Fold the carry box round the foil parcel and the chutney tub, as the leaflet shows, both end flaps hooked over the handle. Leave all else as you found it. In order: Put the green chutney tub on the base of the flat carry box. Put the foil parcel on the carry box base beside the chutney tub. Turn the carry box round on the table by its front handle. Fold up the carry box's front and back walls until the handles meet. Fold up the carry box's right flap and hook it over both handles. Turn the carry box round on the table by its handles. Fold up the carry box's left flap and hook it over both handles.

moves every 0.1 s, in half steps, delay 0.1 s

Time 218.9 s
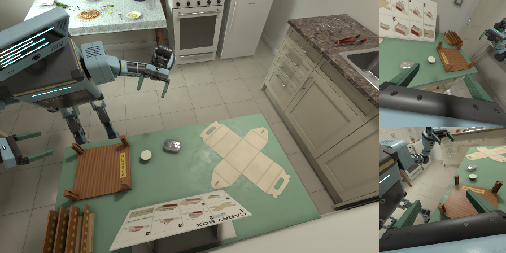C555 R359662341564544562571497429110e268685332 L455659406472545415404486525110e449697493

hold
R500494500 L500494500
R500480500e499480502 L500482500e500486497
R499464502498500499500e498462503 L499466502498500499500e500472497
R499450502e499450504 L499452502e502458497
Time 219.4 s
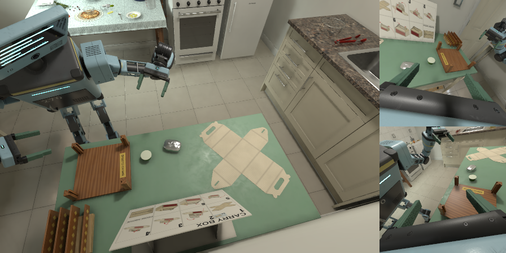C555 R359657341564545562571496429110e268681332 L455655406472545415404487525110e450694492

R499448502e502448504 L499448502e505452496
R500448500e502446504 L500448500e504452498
R500456500e500452507 L500456500e500458500
R500456500e500452507 L500456500e499458502
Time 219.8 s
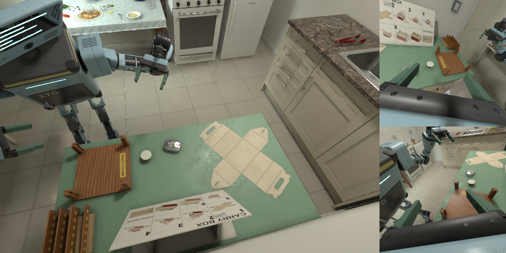C555 R359646341564545562571496429110e269670333 L455644406472545415404487525110e451684492

R500458500e498450509 L500456500e499458502
R500458500e497450510 L500456500e498456503
R500464500e496452512 L500464500e495460504
R501478498e495460514 L501476498e491468506
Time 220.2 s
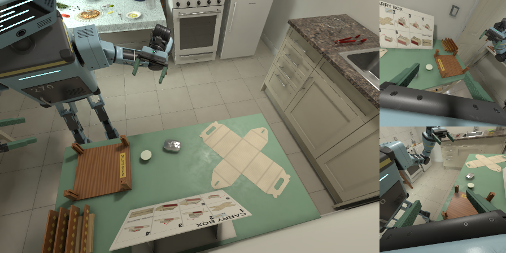C555 R359637341564544562571496429110e268659335 L455635406472545415404487525110e450674492

R502496497502500501500e497478510 L502492497502500501500e492482504
L502504497
R501506498
hold
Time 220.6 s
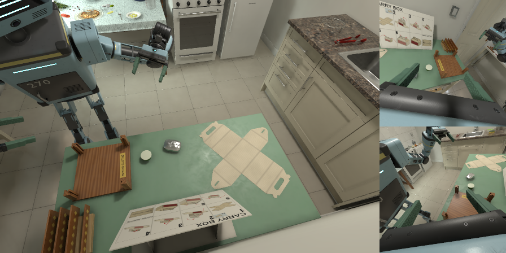C555 R359637340564544563571498429110e268656336 L455635406471545416404486525110e449672493

hold
hold
hold
B500502500
B500504499
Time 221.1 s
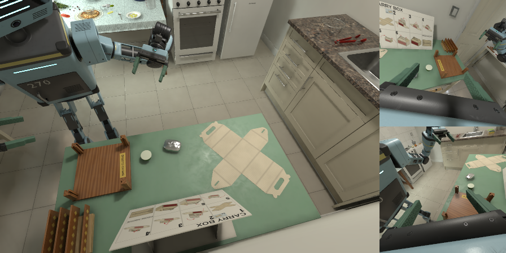C555 R359637341564544562571497429110e268656336 L455634406472545416404486525110e449672493

B499505498
B499507498
B499509498
B499510498
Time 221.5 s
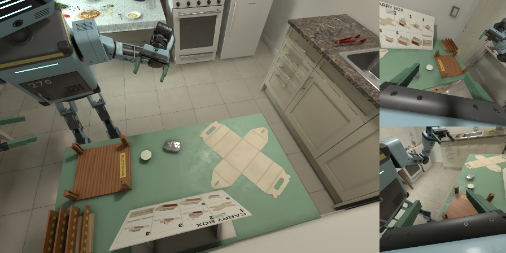C555 R361637342565544562570497429110e270656338 L457634407471545416404486525110e452672493

B499511497
B499513497
B499515496
B499516496
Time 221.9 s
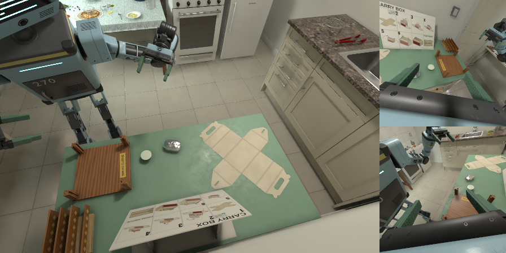C555 R364637344565544562570497428110e274656341 L461634408470545416404486526110e457672495

B498517496
B498519496
B498521495
B498522494
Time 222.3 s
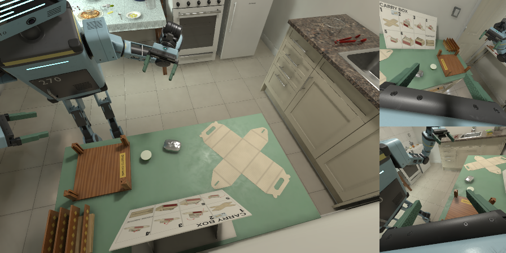C555 R370636347566544561569497427110e279656346 L467634410469545416405486527110e465672496

B498523494
B498525494
B498526494
B498527493
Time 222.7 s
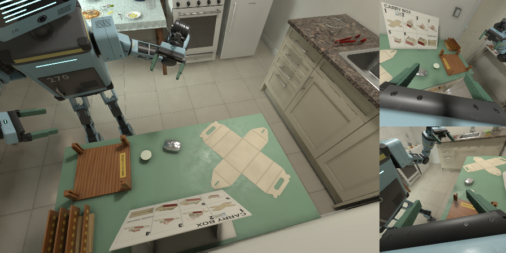C555 R377637350567544560567497426110e287656351 L476634412468545417405486529110e475672499

B498528493
B497530493
B497531492
B497532492
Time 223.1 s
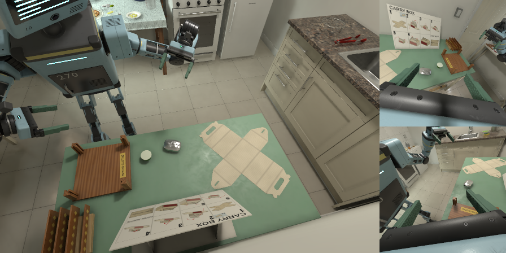C555 R386637355568544558566497425110e296656358 L486634414466545418406486531110e487672501

B497533492
B497533492
B497534491
B497536491
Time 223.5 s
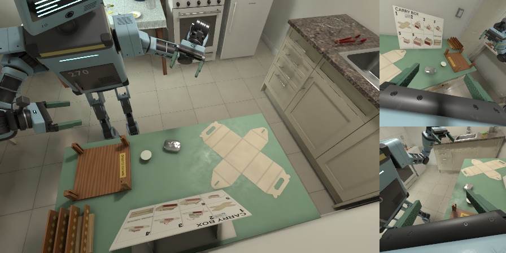C555 R396636360570544556564497423110e306656365 L498634417464545418407486533110e501672503

B497537491
B497537491
L500500500 B497537491
B497538490
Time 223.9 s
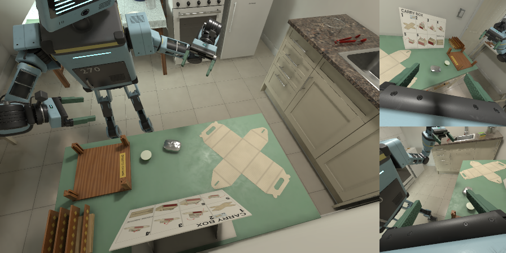C555 R408636365571544554562497421110e318656373 L511634419462545419408486536110e517672506

B497539490
B497540490
B496540490
B496540490
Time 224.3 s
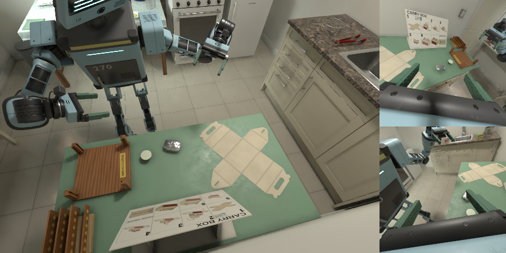C555 R420636370573544552559497420110e331656381 L524634421459545421409486539110e533672508

B497541490
B497542490
B496542490
B496541490
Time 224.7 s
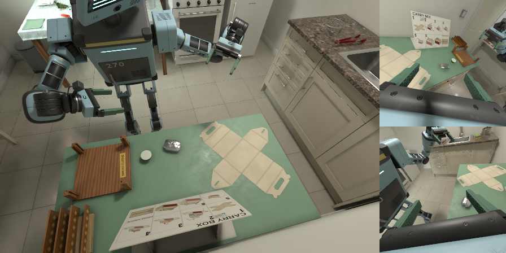C555 R433637375574544550557497418110e344656388 L539634423457545422410486541110e551672509

B497542490
B497542489
B496542489
B496541490
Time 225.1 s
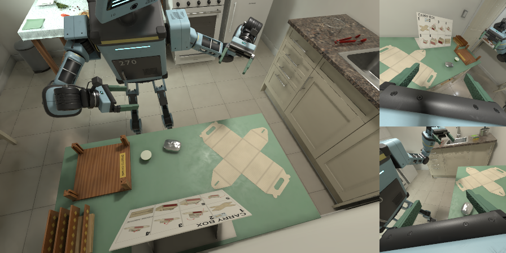C555 R447636380576544548554497416110e358656396 L554634424455545423411486544110e568672510

B497541490
B497541490
B496541490
B496541490
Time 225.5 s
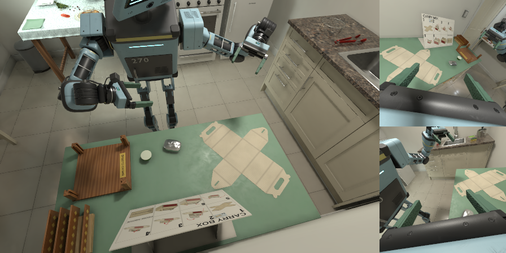C555 R460636384577544545552497415110e372656403 L569634425452545425413486547110e586672511

B497541490
B497539490
B497539490
B497538490
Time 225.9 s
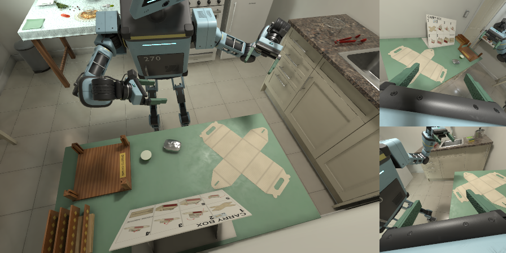C555 R474636388579544543549497413110e386656409 L583634426450545426414486549110e603672510

B497538491
B496537491
B496537491
B497536491
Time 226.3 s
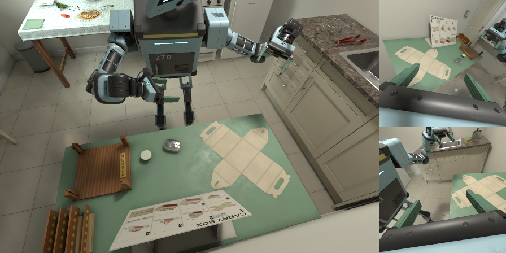C555 R486636391580544541547497412110e399656415 L597634426448545428416486552110e619672510

B498535491
B497534492
R498500499 B497533492
B497531492
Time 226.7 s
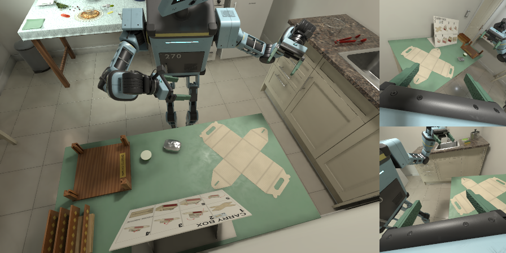C555 R498637394581544539545497411110e411656419 L610634425446545429417486554110e633672509

B497530492
B497530493
B498529493
B498527493
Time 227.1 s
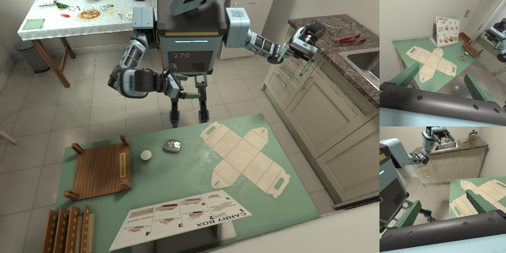C555 R508636396582544537542497410110e422656423 L620634425445545430418486556110e646672508

B498526493
B498525494
B498523495
B498522495
